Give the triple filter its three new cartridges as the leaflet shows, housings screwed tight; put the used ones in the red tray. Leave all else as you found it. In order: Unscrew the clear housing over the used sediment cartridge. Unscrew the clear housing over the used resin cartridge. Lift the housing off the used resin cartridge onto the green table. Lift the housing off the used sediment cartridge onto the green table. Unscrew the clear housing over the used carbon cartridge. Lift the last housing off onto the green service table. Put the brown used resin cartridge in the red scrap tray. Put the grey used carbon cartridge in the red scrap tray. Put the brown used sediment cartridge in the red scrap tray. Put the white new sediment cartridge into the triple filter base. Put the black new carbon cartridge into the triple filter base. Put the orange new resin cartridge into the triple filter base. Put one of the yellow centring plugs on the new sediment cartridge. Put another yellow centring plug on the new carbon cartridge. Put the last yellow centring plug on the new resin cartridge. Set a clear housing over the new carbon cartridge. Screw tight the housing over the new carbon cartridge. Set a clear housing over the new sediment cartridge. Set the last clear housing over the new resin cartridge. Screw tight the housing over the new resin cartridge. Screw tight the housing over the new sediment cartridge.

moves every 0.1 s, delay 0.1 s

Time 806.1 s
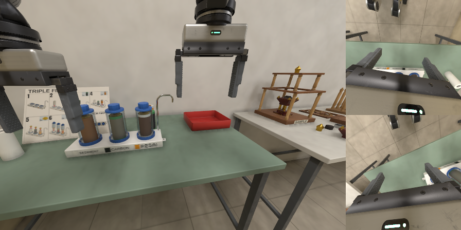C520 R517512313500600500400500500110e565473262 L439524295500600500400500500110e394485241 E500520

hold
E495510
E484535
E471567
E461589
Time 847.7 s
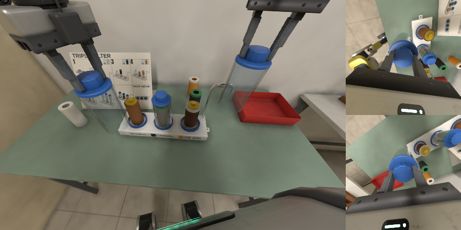C548 R552529319500600501411499545046e609496281 L452539305500600500551500586047e397482257 E488548

R522546490499522499500e523530485 L499560498
R510556496500510499500 L500561500500500500500
R503561498500503500500 L500553500
R501560499 L500542500
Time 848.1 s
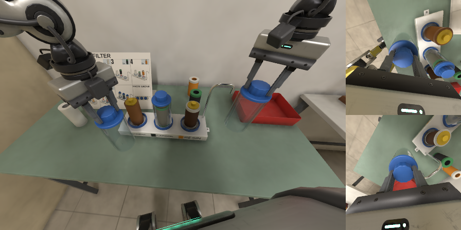C548 R558553316500600500422500563046e617510276 L452565304500600500553500585047e396491263 E488548

R500553500 L500525500
R500542500 L500511500
R500526499 L500503500
R500511499
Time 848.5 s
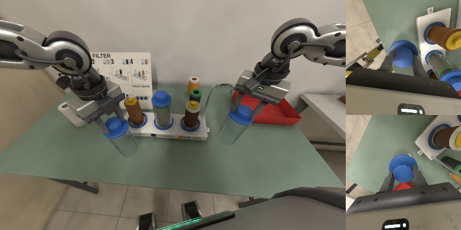C548 R558572316500600500422500563046e618516276 L452573304500600500552500585047e396494266 E488548

R500503500
hold
R500499500
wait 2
R500501500 L500501500
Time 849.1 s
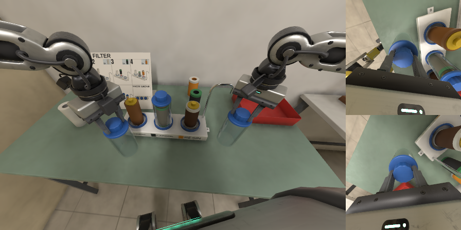C548 R558573316500600500422500563046e619516276 L452573304500600500552500585047e396494266 E488548

R500503500 L500503500
R500509500 L499508499
R500513500 L499513499
R500514500 L500514500
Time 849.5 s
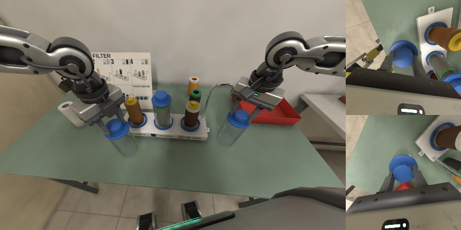C548 R558577316500600500422500563046e618517276 L452577304500600500552500585047e396495267 E488548

R500512500 L501512500
R500508500 L500508500
R500504500 L500504500
L500501500
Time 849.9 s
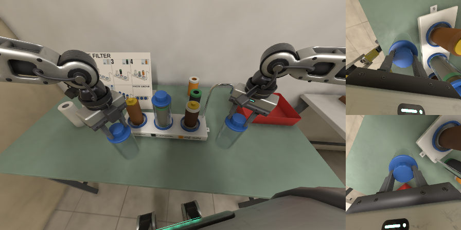C548 R558580316500600500422500563046e618518277 L452581304500600500552500585047e396497268 E488548

hold
hold
R500499500
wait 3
R500500500500500500520 L500500500500500500523
hold
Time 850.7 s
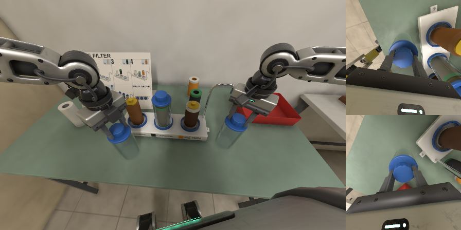C548 R558580316500600500422500563052e618518277 L452581304500600500552500585055e396497268 E488548

hold
hold
R500499500 L500498500
R500497500 L500493500
R500490499 L500482500
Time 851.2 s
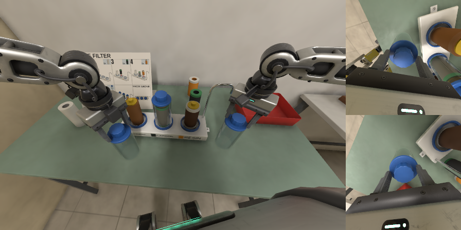C548 R558580316500600500422500563066e618518277 L452580304500600500552500585070e396497268 E488548

R500478499 L500466500500502500500
R500468500 L502458502500507500500
R500465500 L505465504500517500500
R500470500 L508478507500528500500
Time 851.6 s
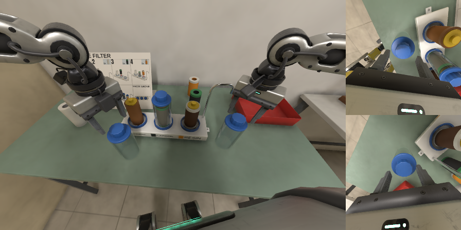C548 R558569316500600500422500563066e618516276 L452565305500600500559500581070e396492264 E488548

R500481500 L510490510500537500500
R500491500 L512497511500541500500e509505513
L512498512500543500500e510505513
L512498512500544500500e510506513
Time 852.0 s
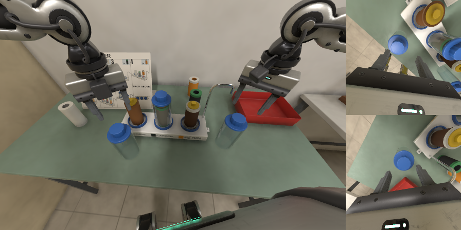C548 R558562316500600500422500563066e618514276 L457561309500600500593500536070e399494269 E488548

R500500500 L512499511500543500500
L512498511500543500500
L512498511500543500500
L512498512500543500500
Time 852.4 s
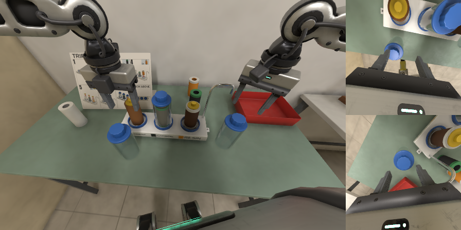C548 R558562316500600500422500563066e618514276 L462560314500600500596500471070e404498275 E488548

L512498512500543500500
L512498511500543499500
L512499511500543500500e511506509
L512499511501543500500e513504509
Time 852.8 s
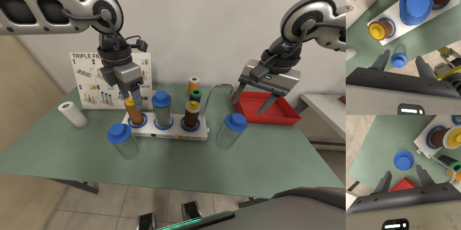C548 R558562316500600500422500563066e618514276 L468559319500600499558500419070e409501280 E488548

L513498511500544500500e513505509
L512498511500544500500
L512498511500543500500
L512498511500543499500
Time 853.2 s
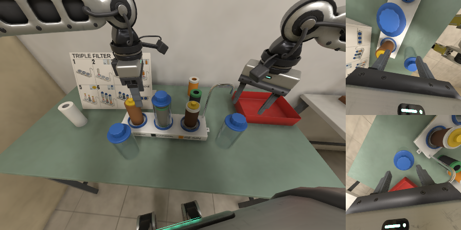C548 R558562316500600500422500563066e618514276 L473559324499600500496500400070e414504284 E488548

L512498511500543499500
L512499512500543500500
L512498512501543500500
L512498511501543500500
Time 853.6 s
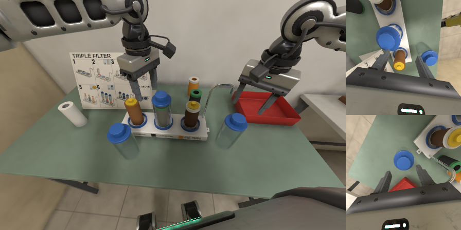C548 R558562316500600500422500563066e618514276 L478558329500600500436500424070e421507287 E488548

L512498511500543500500
L512499511500543500500
L512499511500543500500
L511500510500539500500
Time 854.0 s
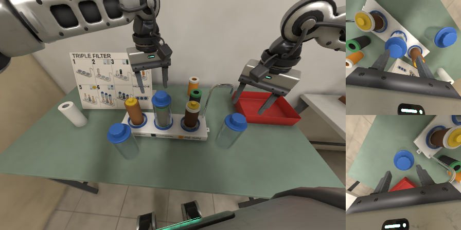C548 R558562316500600500422500563066e618514276 L484557334500600500402500479070e428509290 E488548

L509505508500530500500
L505508505501520500500
L502507503501510500500
L501505501
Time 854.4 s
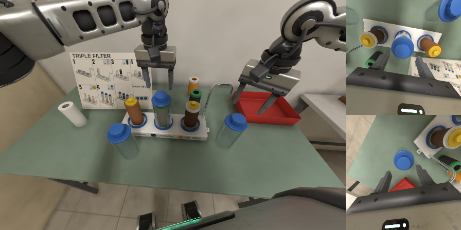C548 R558562316500600500422500563066e618514276 L487559337500600500402500519070e432512291 E488548

hold
hold
hold
L500502500
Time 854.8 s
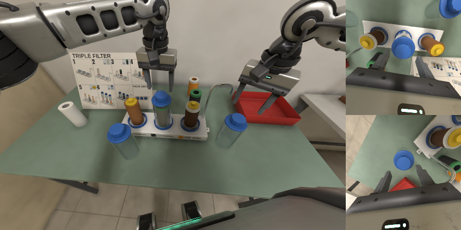C548 R558562316500600500422500563066e618514276 L487560337500600500402500520070e432512291 E488548

L500505500
L500512500e499502500
L500518500
L500519500
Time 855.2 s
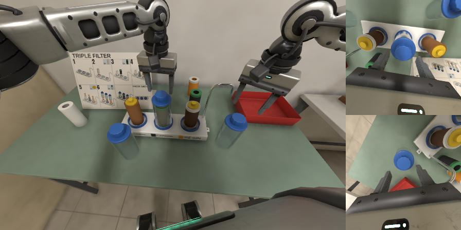C548 R558562316500600500422500563066e618514276 L487565337500600500402500519070e431513292 E488548

L500517500
L500511500
L500505500
hold
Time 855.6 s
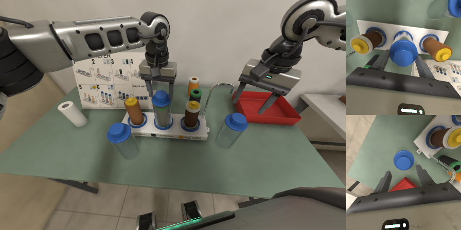C548 R558562316500600500422500563066e618514276 L487570337500600500402500519070e431516292 E488548

L500500500
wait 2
L500500500500496500460
L500500500500489500460
L500500500500474500460
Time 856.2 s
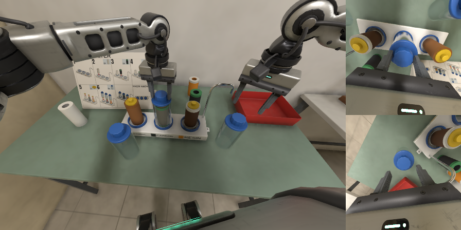C548 R558562316500600500422500563066e618514276 L487570337500600500401500512047e431516292 E488548

L499500500500459500490
L499500500500449500490
L499500500500443500490
L499500500500441500500
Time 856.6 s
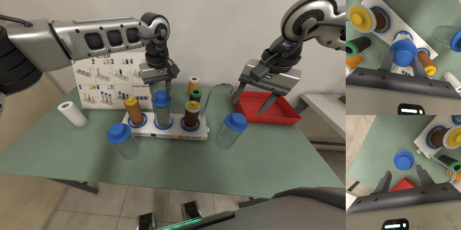C548 R558562316500600500422500563066e618514276 L487570337500600500418500443047e431514292 E488548

L499500500500442500500
L499500500500442500500
L499500500500442500500
L499500500500442500500e501492499
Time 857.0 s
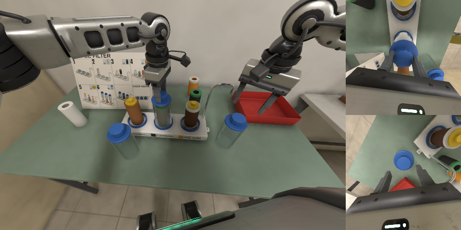C548 R558562316500600500422500563066e618514276 L487570337500600500491500400047e431513292 E488548

L499500500500442500500
L499500500500442500500
L499500500500442500500
L499500500500442500500
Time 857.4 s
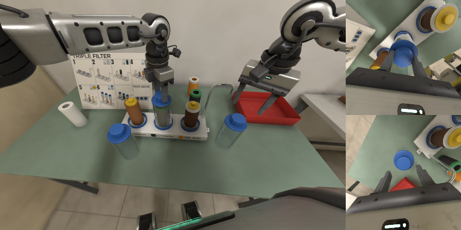C548 R558562316500600500422500563066e618514276 L487570337500600500571500430047e432510291 E488548

L499500499500442500500
L499500499500442500500
L499500499500442500500
L499500499500442500500
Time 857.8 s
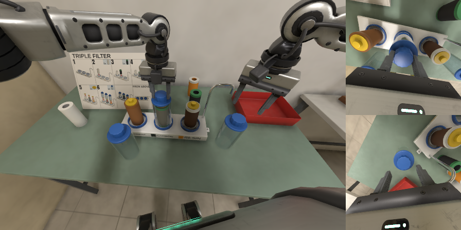C548 R558562316500600500422500563066e618514276 L487570337500600500599500511047e432508291 E488548

L499500499500442500500e502490497
L500500500500442500500
L500500500500442500500
L500500499500446500500
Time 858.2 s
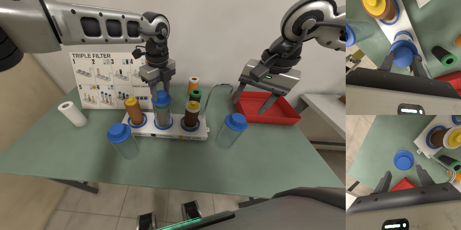C548 R558562316500600500422500563066e618514276 L487570338500600500555500584046e434504290 E488548

L500500499500453500500
L500500500500468500500
L500500500500483500500
L500500500500493500500
